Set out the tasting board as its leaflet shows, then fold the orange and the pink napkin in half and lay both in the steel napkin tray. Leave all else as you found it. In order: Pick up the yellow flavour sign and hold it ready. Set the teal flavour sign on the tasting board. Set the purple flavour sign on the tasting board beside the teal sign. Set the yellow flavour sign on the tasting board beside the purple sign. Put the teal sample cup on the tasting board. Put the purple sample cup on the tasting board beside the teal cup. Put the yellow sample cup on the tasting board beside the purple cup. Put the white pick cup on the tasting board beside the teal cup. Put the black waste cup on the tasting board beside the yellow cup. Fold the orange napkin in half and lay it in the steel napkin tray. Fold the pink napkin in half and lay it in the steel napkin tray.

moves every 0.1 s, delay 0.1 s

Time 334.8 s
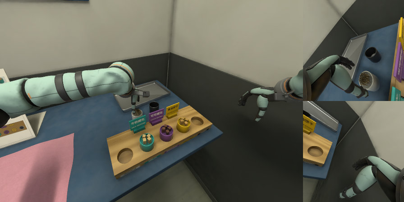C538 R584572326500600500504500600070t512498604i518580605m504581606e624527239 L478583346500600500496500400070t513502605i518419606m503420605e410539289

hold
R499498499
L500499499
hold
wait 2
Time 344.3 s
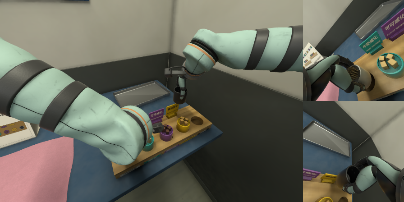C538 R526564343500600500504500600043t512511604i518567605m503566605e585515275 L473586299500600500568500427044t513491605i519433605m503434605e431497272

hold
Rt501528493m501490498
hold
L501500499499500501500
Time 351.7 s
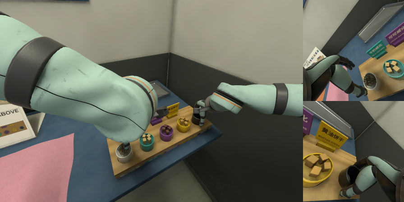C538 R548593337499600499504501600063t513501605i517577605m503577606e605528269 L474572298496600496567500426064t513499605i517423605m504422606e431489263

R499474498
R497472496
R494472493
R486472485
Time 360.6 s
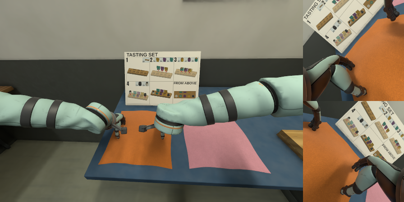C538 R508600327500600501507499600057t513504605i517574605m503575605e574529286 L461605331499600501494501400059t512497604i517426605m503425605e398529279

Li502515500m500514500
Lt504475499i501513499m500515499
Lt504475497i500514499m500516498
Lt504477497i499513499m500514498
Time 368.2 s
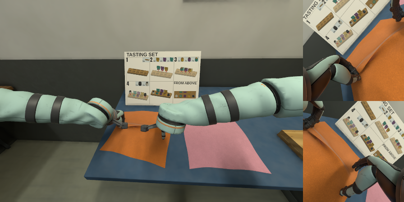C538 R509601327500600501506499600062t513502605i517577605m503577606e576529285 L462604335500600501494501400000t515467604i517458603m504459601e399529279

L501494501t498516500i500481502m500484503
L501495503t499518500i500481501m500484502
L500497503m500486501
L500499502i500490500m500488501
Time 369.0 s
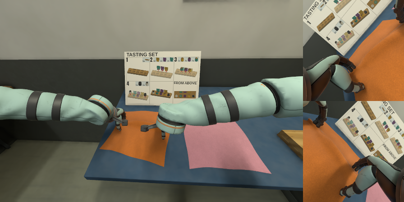C538 R509601327500600501506499600062t513502605i517577605m503576606e576529285 L462602336500600501494501400046t513489604i518430605m503429605e400528279

Li500501500m500502500
Li500502500m500503500
Li500503500m500503500
Lm500503500
Li500502500
Li500502500
hold
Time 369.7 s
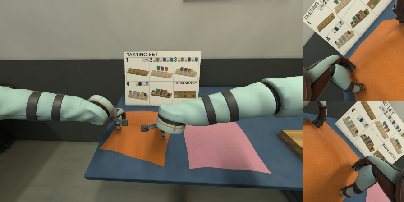C538 R509601327500600501506499600062t513502605i517577605m503576606e576529285 L462602336500600501494501400044t513489604i518432605m504433605e400528279

hold
L500505499t500501500i501500500m500498500
L500510499
L500508498i500499500m500497500
L500505498m500499501
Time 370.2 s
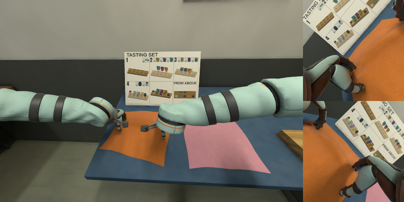C537 R509601328499600501506499600062t513502605i517577605m503576606e576529286 L462605337500600501494501400045t512490604i518432605m503431605e400530280

Lt500501500
Lm500499501
Li500499500
hold
Lt502493500i500506500m500506500
Lt503480501i501509502m500511502
Lt503479500i501512500m500513500
Lt503477499i500514499m500514499
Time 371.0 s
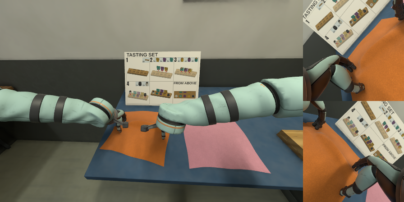C537 R509601328499600501506499600062t513502605i517577605m503576606e576529286 L462604337500600502494502400036t513484606i519437607m503433606e400530280

Lt502483497i499516497m500515497
Li499514497m500514497
Li499512497m500514496
L500504502m501511497
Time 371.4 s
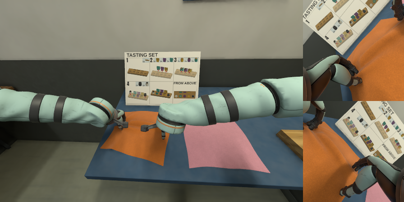C537 R509601328499600501506499600062t513502605i517577605m503576606e576529286 L462604336500600501494501400008t514474606i518455604m503450604e400530281

hold
hold
hold
hold
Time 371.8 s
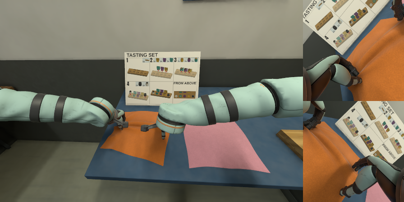C537 R509601328499600501506499600062t513502605i517577605m503576606e576530286 L462604337500600501494500400002t514474606i518459603m504459601e400530281

hold
R500504500t500497500i500503500m500503500 L500503502
R500509500 L500502502
R501510501 L500501501
R501508500 L500499501
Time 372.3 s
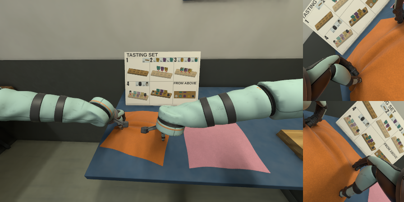C537 R509604328500600501506499600067t513499605i517579606m503579606e575531287 L462604336500600500494500400000t514472605i518459603m504459601e400529280

R500504499 L500498500
Rt500503500i500498500m500499500 L500497499
Rt500509501i500494501m500497500
Rt501514501i500491501m500495500
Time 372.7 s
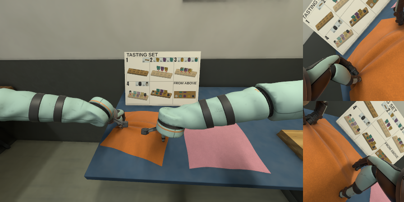C537 R509605328500600501506499600066t512499605i517577606m503579605e575531287 L462604336500600501494501400000t514470605i518458603m504459601e400529280

Rt501512501i500494500
Rt501509500i500497500m501496500
Rt501503499i500495499m500495500
Rt502516500i500483500m500486501
Rt503527501i502486501m499489503
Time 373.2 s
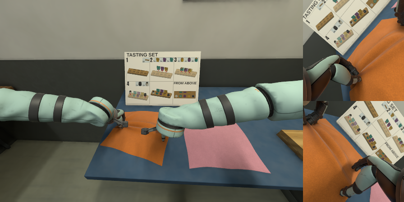C537 R509605328499600501506499600059t513502604i517572606m503575605e575531287 L462604336500600501494501400000t514470605i518458603m504459601e400529280

Rt503526500i501486500m500486500
Rt503526498i500485498m500484499
Rt503522497i499485497m501483498
Ri499486497m501485498
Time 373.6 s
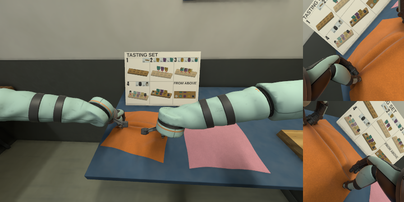C537 R509604328499600501506499600025t514519606i518553605m503561606e575531287 L462604337500600501494501400000t515470605i518458603m504459601e400530281

Ri499490497m501486497
Rm501486496
Rm500490497
hold
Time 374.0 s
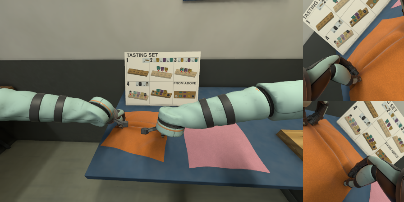C537 R509604328499600500506500600008t514522607i517540602m504544602e575532287 L462604337500600501494501400000t514470605i518458603m504459601e400530281

Rm500498499
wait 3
R501504502
R501503502
R501502501
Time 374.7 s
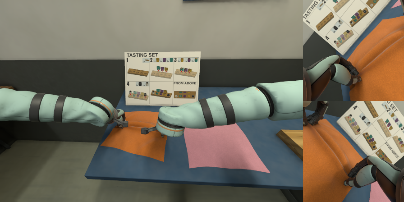C537 R509604328499600500506500600004t514523607i517540602m504541601e575532287 L462604337500600501494501400000t514470605i518458603m504459601e400530281

R501501501
R501498501 L501497499
R501495500 L500496499
R501494499
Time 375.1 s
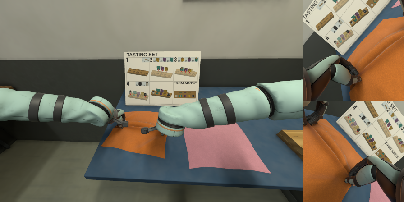C538 R509604328499600500506500600000t516529606i517541602m504541601e575531286 L462603336500600501494501400000t515470605i518458603m504459601e400529279

hold
R500498498 L501498498
hold
hold
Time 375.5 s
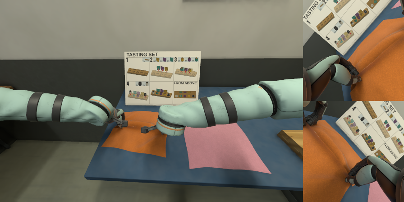C538 R509603327500600501506499600000t516530606i517542603m504541601e575530286 L462603336500600501494501400000t515470605i518458603m504459601e400529279

hold
R501499499
R501500499
hold
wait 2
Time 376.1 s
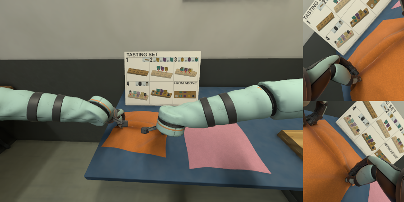C538 R509603327500600501506499600000t516530606i517542603m504541601e575530286 L462603336500600501494501400000t515470605i518458603m504459601e400529279

R501488499 L500488499
R501476499 L500476499
R500465498 L501465499
R500457498 L501458499
